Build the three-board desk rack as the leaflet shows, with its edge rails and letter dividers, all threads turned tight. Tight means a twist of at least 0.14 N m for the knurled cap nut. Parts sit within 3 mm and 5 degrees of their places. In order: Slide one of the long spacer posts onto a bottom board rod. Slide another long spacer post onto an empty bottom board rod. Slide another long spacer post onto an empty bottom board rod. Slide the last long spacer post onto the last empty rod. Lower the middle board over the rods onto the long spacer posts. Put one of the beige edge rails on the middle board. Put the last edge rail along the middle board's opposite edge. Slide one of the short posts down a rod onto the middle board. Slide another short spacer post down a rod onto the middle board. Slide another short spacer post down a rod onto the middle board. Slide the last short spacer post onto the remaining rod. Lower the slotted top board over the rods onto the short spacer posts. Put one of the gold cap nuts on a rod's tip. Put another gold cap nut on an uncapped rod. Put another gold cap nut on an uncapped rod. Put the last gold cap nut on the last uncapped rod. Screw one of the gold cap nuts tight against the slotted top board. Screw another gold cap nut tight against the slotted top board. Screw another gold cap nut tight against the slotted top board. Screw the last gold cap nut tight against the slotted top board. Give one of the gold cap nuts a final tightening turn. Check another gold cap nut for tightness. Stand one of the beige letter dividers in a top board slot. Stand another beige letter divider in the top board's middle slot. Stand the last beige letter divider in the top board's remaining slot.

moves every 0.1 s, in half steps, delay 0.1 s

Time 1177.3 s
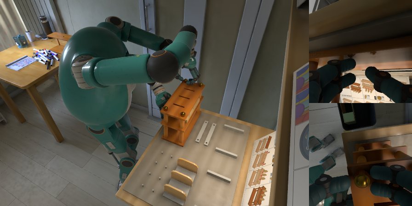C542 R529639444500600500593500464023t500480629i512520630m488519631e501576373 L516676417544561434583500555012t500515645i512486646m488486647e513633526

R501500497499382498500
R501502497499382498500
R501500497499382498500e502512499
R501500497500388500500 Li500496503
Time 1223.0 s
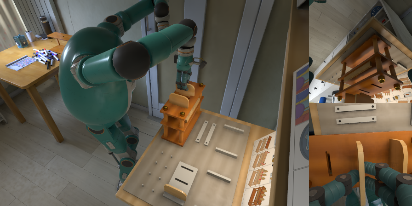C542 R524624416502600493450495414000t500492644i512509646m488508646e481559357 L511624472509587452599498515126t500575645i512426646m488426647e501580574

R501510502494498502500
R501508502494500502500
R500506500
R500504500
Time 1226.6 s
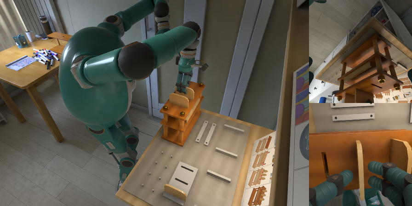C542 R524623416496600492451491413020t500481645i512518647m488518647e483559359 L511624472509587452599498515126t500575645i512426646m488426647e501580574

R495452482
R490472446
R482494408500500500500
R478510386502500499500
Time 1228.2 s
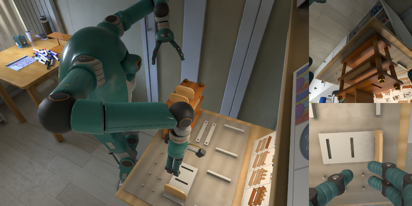C542 R509655335497600495452494412020t500481646i512518647m488518647e438577331 L511624472509587451599498515126t500575645i512426646m488426647e500580574

R490548452
R497528480
hold
hold
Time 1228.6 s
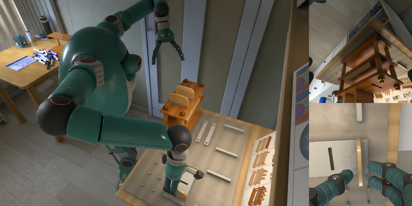C542 R508662329497600495452495412020t500481646i512518647m488518647e438578330 L511624472509587452599498515126t500575645i512426646m488426647e500580574

hold
hold
hold
R500522500
R498544501
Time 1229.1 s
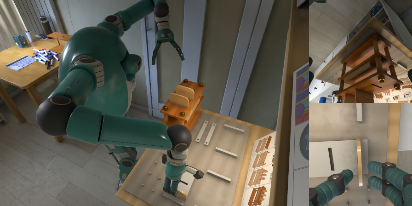C542 R508663329497600495452495412020t500481646i512518647m488518647e439578330 L511624472509587451599498515126t500575645i512426646m488426647e500580574

R498550501
R501542502
R500526500
hold
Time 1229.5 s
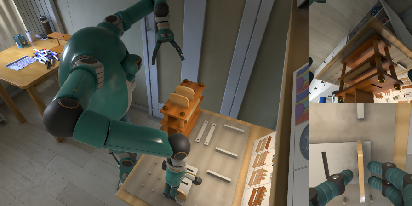C542 R508672329497600495452495412020t500481646i512518647m488518647e442580330 L511624472509587452599498515126t500575645i512426646m488426647e501580574

hold
hold
Rt500506500i500494500m500495500
hold
Rt500506500i500494500m500495500
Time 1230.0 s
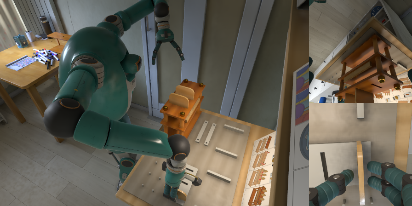C542 R508672329497600495452495412013t500485646i512514647m488515647e441580330 L511624472509587452599498515126t500575645i512426646m488426647e500580574

Rt500506500i500494500m500495500
Rt500506500i500494500m500495500
Rt500506500i500494500m500495500
Rt500501499i500498499m500495500
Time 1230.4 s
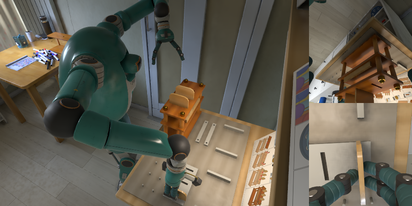C542 R508672329497600495452495412003t500490647i512510648m488511647e441580330 L511624472509587452599498515126t500575645i512426646m488426647e500580574

Rt500508496i500493497m500495498
Rt500519490i500485493m500487494
Rt500529482i500478488m500480489
R501486502t500530481i500476487m500478488
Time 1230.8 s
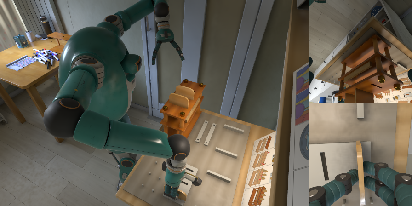C542 R508672329497600495452495412000t500492645i512509647m488509647e441580330 L511624472509587452599498515126t500575645i512426646m488426647e500580574

R501460502i500475487
R506434521
R513416551
R521412578500502500500
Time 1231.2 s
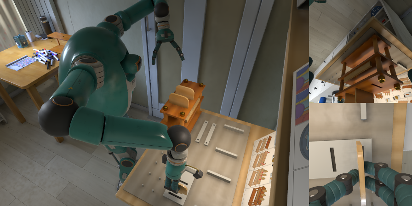C542 R509659334498600495452495412000t500492645i512508647m488509646e439578330 L511624472509587452599498515126t500575645i512426646m488426647e500580574

R526416595
R526422601
R527424603502500499500
R527422603e550478513
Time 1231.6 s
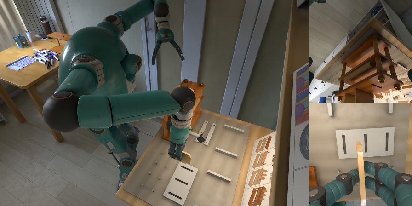C542 R514642355499600495451495413000t500492645i512508647m488509646e444575332 L511624472509587452599498515126t500575645i512426646m488426647e501580574

R527424603e558474518
R527422603e564468527
R525428604500500500500
R526420601
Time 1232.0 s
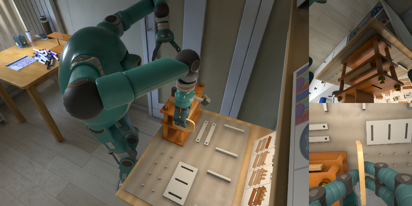C542 R519625377499600494451495413000t500492645i512508647m488509646e457569337 L511624472509587452599498515126t500575645i512426646m488426647e501580574

R527422603
R526422601
R527422603500502500500
R527432599e562460566
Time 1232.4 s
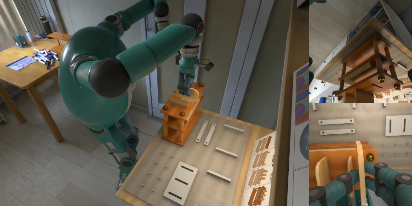C542 R525608399500600494451494413000t500492645i512508647m488509646e473562349 L511624472509587452599498515126t500575645i512426646m488426647e500580574

R524448589e552466563
R519478576e542478553
R516514564501500497500e535490542
R517554560
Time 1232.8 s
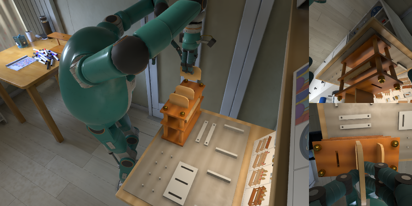C542 R529603416500600494450495413000t500492645i512508647m488509646e482556361 L511624472509587452599498515126t500575645i512426646m488426647e501580574

R517588562499500498500
R515596556
R510582543
R506550526
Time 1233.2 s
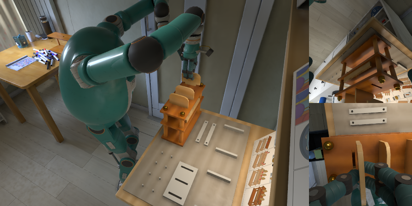C542 R532621427501600493450494413000t500492645i512508647m488509646e491562367 L511624472509587452599498515126t500575645i512426646m488426647e501580574

R502522510t500528483m500477488
hold
hold
R500500500
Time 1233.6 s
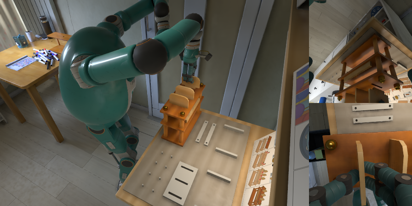C542 R532624429501600493450495413000t500492645i512508647m488509646e493563368 L511624472509587452599498515126t500575645i512426646m488426647e501580574

R500502500
R498506501498502501500
R498508501496502501500
R498508501494502500500
R498508501
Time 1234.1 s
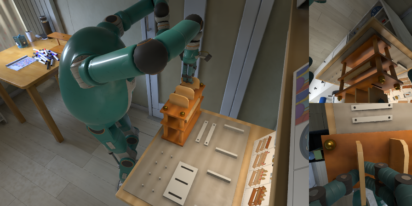C542 R532625429501600491450493414000t500492645i512508647m488509646e493563369 L511624472509587452599498515126t500575645i512426646m488426647e501580574

R498506501498502501500
R500504500
hold
hold
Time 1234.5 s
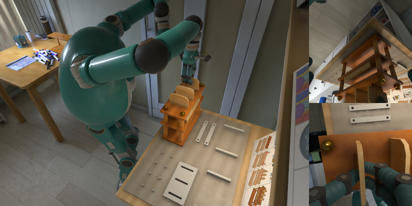C542 R532626429500599490448491415000t500492645i512508647m488509646e494563370 L511624472509587452599498515126t500575645i512426646m488426647e501580574

R500504500
R500506500
hold
hold
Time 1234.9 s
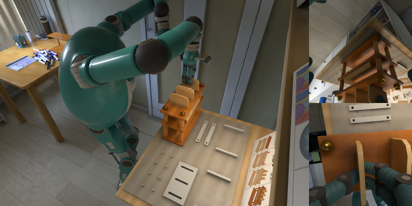C542 R532627429500599490449492415000t500492645i512508647m488509646e494564369 L511624472509587452599498515126t500575645i512426646m488426647e501580574

hold
R500502500501500502500
R500502500502500506500
R502504499502500506500
R502506499501500504500
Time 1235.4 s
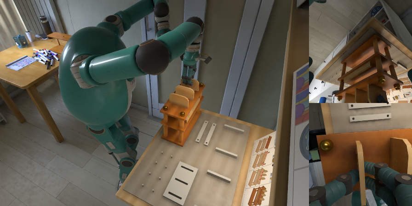C542 R532628429498600491449491415000t500492645i512508647m488509646e494565370 L511624472509587452599498515126t500575645i512426646m488426647e501580574

R502510499
R500510500
R500506500
hold
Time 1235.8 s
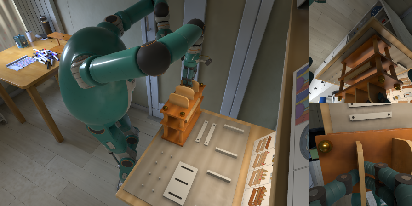C542 R532629429497600491449491415000t500492645i512508647m488509646e495565370 L511624472509587452599498515126t500575645i512426646m488426647e501580574

hold
Rt500515493i500487494m500488494
Rt500499500i500499500m500499500
Rt500499500i500501500m500501500
Rt500498500i500503500m500503500
Rt500497500i500504500m500504500
Rt500492500i500508500m500508500
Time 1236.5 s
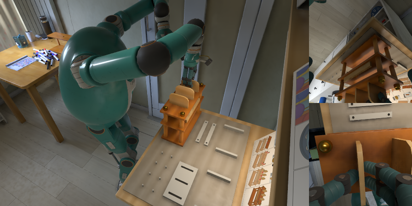C542 R532629429497600491449491415005t500489646i512511647m488511647e495565370 L511624472509587452599498515126t500575645i512426646m488426647e501580574

Rt500490500i500508500m500508500
Rt500493500m500505500
hold
Rm500501500
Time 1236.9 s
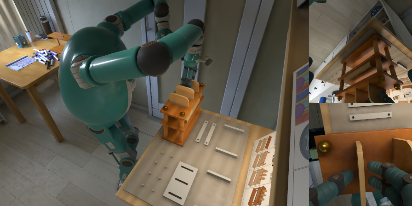C542 R532629429497600491449491415021t500480646i512519647m488519647e495565370 L511624472509587452599498515126t500575645i512426646m488426647e501580574

R500484500
R500456500
R492432497e481466501
R479420489
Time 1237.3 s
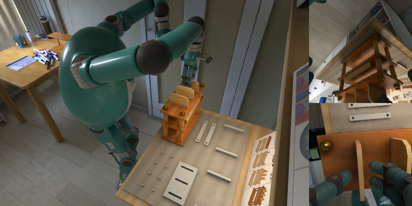C542 R532623429497600491449491415022t500480646i512519647m488519647e493562370 L511624472509587452599498515126t500575645i512426646m488426647e501580574

R453426479
R424442465501498502500
R418458461
R432468468
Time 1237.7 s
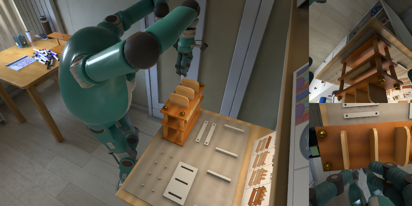C542 R520609423497600491450491414022t500480646i512519647m488519647e483556361 L511624472509587451599498515126t500575645i512426646m488426647e500580574

R457482482
R483494494
hold
R502500499
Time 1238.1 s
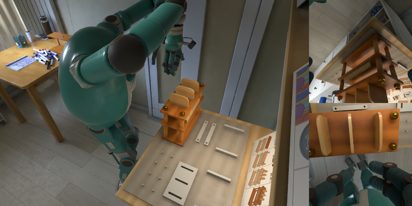C542 R512606420497600491450491414022t500480646i512519647m488519647e479556358 L511624472509587451599498515126t500575645i512426646m488426647e500580574

hold
hold
hold
hold
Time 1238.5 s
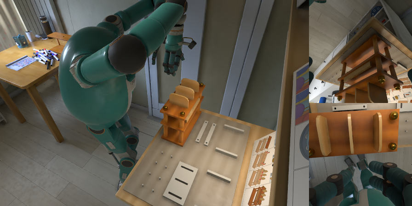C542 R512606419497600491450491414022t500480646i512519647m488519647e479555358 L511624472509587452599498515126t500575645i512426646m488426647e500580574

hold
hold
hold
hold
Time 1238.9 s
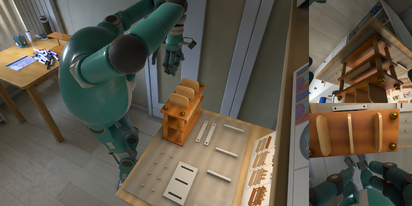C542 R513606419496600491450491414022t500480646i512519647m488519647e479556358 L511624472509587452599498515126t500575645i512426646m488426647e500580574

hold
hold
hold
hold
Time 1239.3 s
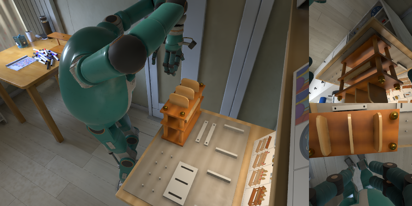C542 R512606419496600491450491414022t500480646i512519647m488519647e479556358 L511624472509587452599498515126t500575645i512426646m488426647e500580574

done
